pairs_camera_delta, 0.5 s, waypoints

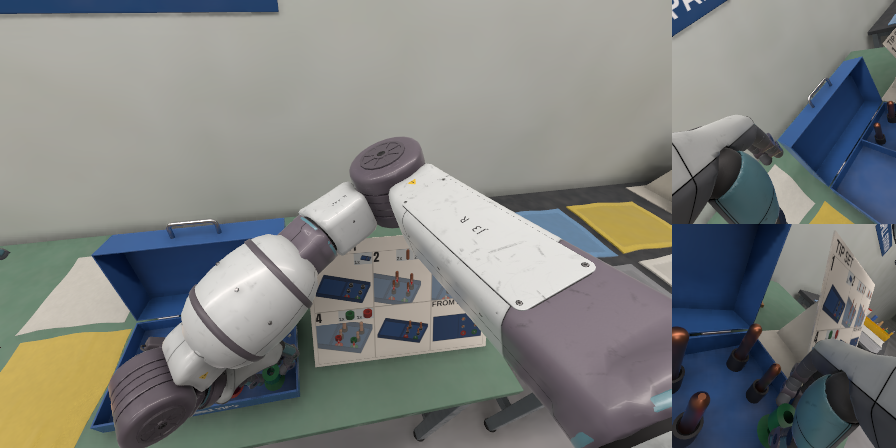R -143 311 539, 7 72 69, 77 -47 42, 27, tips 21 35 153, 30 82 155, 5 82 154. L -553 86 340, -1 74 68, -28 65 -71, 119, tips 22 14 152, 30 -130 154, 6 -130 154. Base. Head -10 42. Camera 648, 0 -74 -67

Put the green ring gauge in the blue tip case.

R: position x=+0 y=+6 z=+5 grip=-14 thumb thumb_x=+1 thumb_y=+13 thumb_z=-4 index index_x=+0 index_y=-7 index_z=-2 middle middle_x=+0 middle_y=-6 middle_z=-2 | L: position x=+0 y=+0 z=+0 | base forward=+0 left=+0 turn_left=+0.0 | head pan=+0.7 tilt=-0.1
